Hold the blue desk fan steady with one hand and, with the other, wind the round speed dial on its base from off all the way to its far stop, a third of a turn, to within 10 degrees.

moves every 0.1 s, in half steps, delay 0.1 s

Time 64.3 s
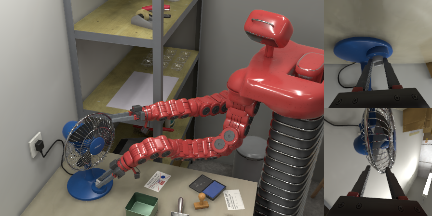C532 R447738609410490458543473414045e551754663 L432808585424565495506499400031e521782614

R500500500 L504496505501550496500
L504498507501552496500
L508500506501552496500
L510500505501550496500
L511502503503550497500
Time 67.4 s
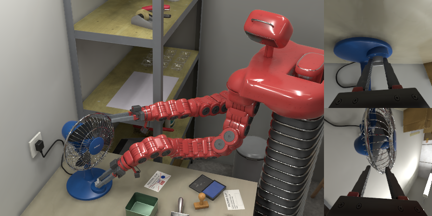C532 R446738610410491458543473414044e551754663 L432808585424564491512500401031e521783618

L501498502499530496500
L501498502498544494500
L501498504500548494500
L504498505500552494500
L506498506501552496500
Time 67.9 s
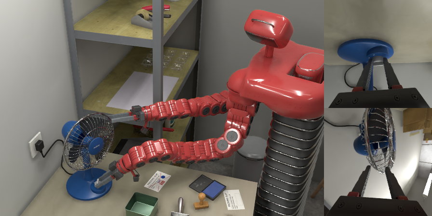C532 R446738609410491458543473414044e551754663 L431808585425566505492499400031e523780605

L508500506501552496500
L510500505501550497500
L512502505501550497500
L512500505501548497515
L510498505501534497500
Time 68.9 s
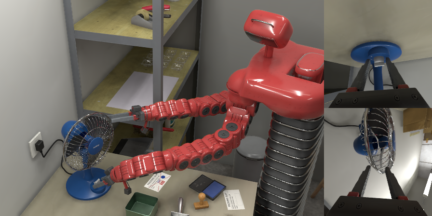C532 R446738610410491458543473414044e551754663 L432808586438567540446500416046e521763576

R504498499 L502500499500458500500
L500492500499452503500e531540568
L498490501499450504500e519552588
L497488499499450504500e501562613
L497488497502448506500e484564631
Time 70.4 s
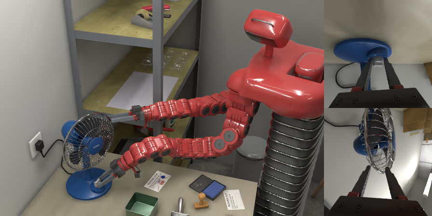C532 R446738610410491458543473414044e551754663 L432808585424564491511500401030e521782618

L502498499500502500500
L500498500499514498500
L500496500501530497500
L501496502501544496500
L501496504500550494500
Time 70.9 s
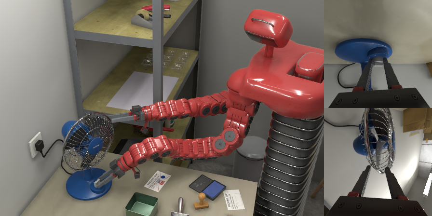C532 R446738609410491458543473414043e551754662 L432808585424565495505499400030e522782614

L504496505500552494500
L506498506501552496500
L509498508501550497500
L511500507501550497500
L513500507501550497500
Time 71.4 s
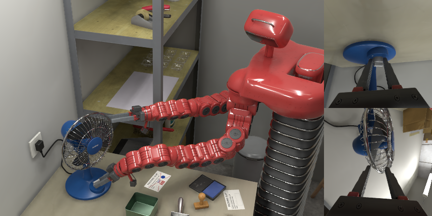C532 R446738609410491458543473414044e551754663 L431808585429567520471499404030e524774590

L512500505501550497500
L512500505501546497500
R502498499 L510498505501538497500
L510496505501526497500
hold
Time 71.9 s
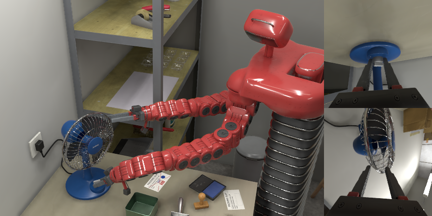C532 R446738610410491458543473414044e551754663 L431808585438567542443499418030e520762576

hold
hold
hold
R506496500
hold
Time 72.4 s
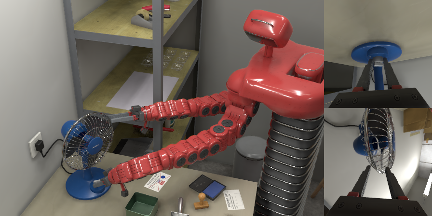C532 R446738610410491458543473414044e551754663 L431808585441567545439499421030e518759575

hold
hold
R506496500500498500535 L510498505499502498526
hold
hold
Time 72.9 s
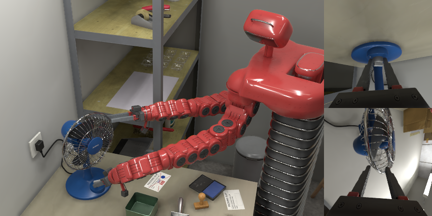C532 R446738610410491458543473414044e551754663 L431808585441567545439499421030e518758575

hold
hold
R503498503
R508492504 L506490500
R521480508 L516480491
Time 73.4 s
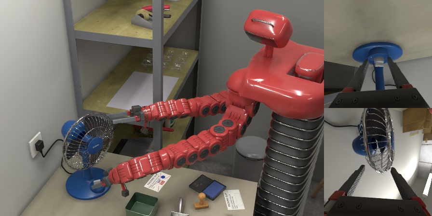C532 R446738609410491458543473414079e551754663 L432808585442568545438500421056e518758575

R538462515 L531464478
R556446526 L544448467e533490473
R557444528 L557436459
R544454522 L567422452
L562430456
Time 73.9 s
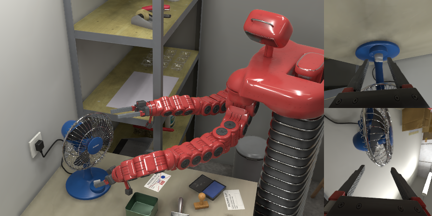C532 R453732612410491458543473414079e553756668 L437801581442568545438499421056e523758571

L544452472
R503498501
hold
hold
hold
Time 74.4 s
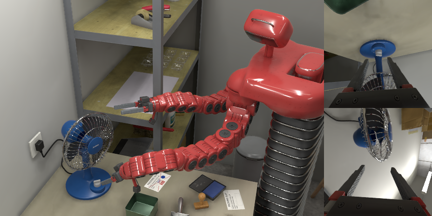C532 R455729614410491458543473414079e554755669 L445793576442568545438499421056e528757567

hold
hold
R504496499
R506496498 L504494499
hold
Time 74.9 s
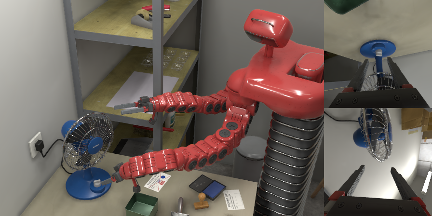C532 R455729614410491458543473414079e554755669 L445793576442568545438500422056e528757567

hold
L503496501
hold
hold
hold
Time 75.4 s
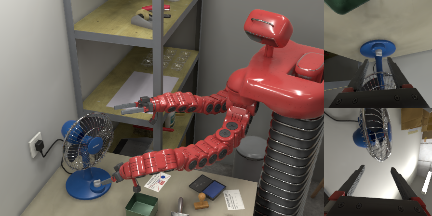C532 R456729613410491457543473414079e555755669 L445793575442568545438500422056e528756567

hold
hold
hold
hold
hold
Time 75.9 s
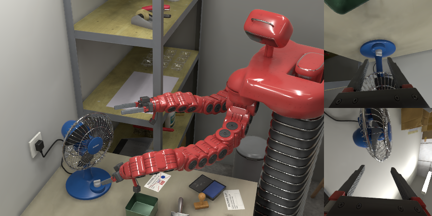C532 R456729613410491457543473414079e555755669 L445793575442568545438500422056e528756567

hold
hold
hold
hold
hold
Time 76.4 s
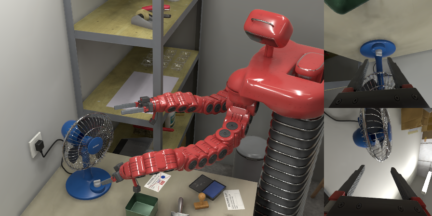C532 R456729613410491457543473414079e555756669 L445793575442568545438500422056e528756567

hold
hold
hold
hold
hold
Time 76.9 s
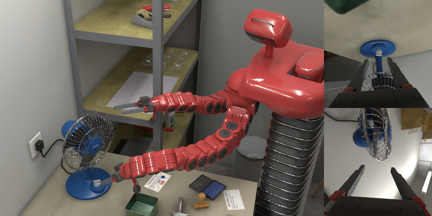C532 R456729613410491457543473414079e555756669 L445793575442568545438500422056e528756567

hold
hold
hold
hold
hold
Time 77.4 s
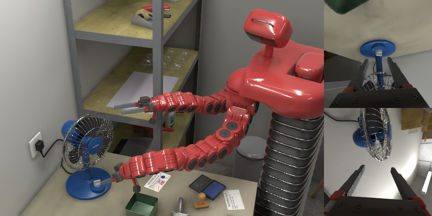C532 R456729613410491457543473414079e555755669 L445793575442568545438500422056e528756567

hold
hold
hold
hold
hold
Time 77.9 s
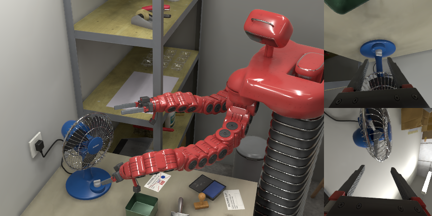C532 R456729613410491457543473414079e555756669 L445793575442568545438500422056e528756567

hold
hold
hold
hold
hold
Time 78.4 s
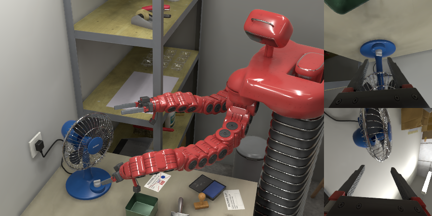C532 R456729613410491457543473414079e555756669 L445793575442568545438500422056e528756567

hold
hold
hold
hold
hold
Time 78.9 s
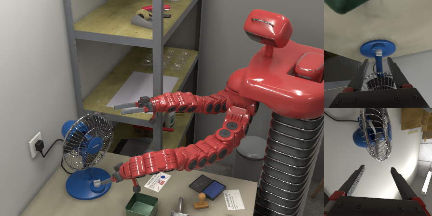C532 R456729613410491457543473414079e555756669 L445793575442568545438500422056e528756567

hold
hold
hold
hold
hold
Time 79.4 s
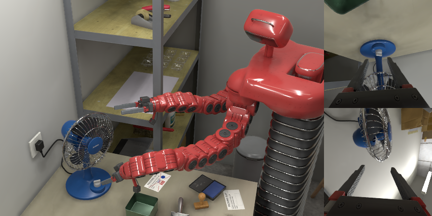C532 R456729613410491457543473414079e555756669 L445793575442568545438500422056e528756567

hold
hold
hold
hold
hold
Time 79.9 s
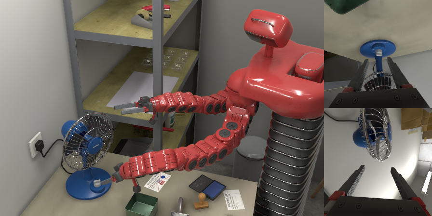C532 R456729613410491457543473414079e555755669 L445793575442568545438500422056e528756567

hold
hold
hold
hold
hold
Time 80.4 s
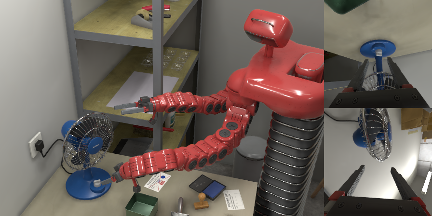C532 R456729613410491457543473414079e555756669 L445793575442568545438500422056e528756567

hold
hold
hold
hold
hold
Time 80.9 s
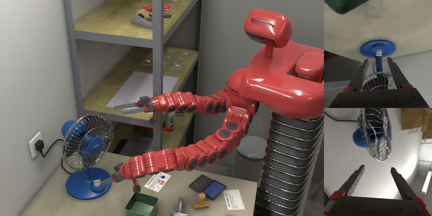C532 R456729613410491457543473414079e555756669 L445793575442568545438500422056e528756567

hold
hold
hold
hold
hold
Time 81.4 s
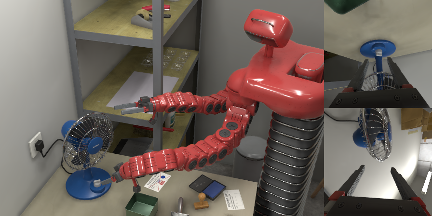C532 R456729613410491457543473414079e555756669 L445793575442568545438500422056e528756567

done
